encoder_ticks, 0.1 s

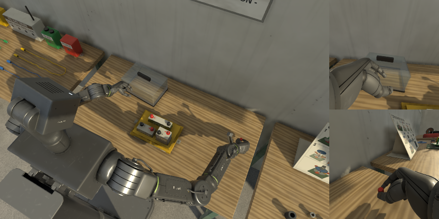R joints 19 47 -26 58 4 -25 120, 586 -545 39, 68 19 -71, 27 -96 1, 3, tips 12 29 105, 13 53 106, 5 37 56, -8 34 50, -18 34 45. L joints 15 36 -36 119 15 -56 87, 511 92 166, 25 -65 -72, -93 -36 0, 16, tips 13 -19 105, 13 -59 106, 5 -37 62, -8 -34 55, -18 -33 50. Torso joints 830. Base. Camera -30 -397 1187, 45 23 -86, 46 -89 0
2266,2582,1756,2712,2089,1763,3414,3,12,29,105,13,53,106,5,37,56,-8,34,50,-18,34,45,2221,2455,1643,3403,2222,1406,3038,16,13,-19,105,13,-59,106,5,-37,62,-8,-34,55,-18,-33,50,830,0,0,2048

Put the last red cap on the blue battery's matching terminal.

2163,2706,1730,2928,2172,1770,3405,0,13,37,102,14,45,104,5,37,56,-8,34,50,-18,33,46,2221,2455,1643,3402,2221,1406,3038,16,13,-20,105,13,-59,106,5,-37,61,-8,-34,55,-17,-33,50,830,0,0,2048
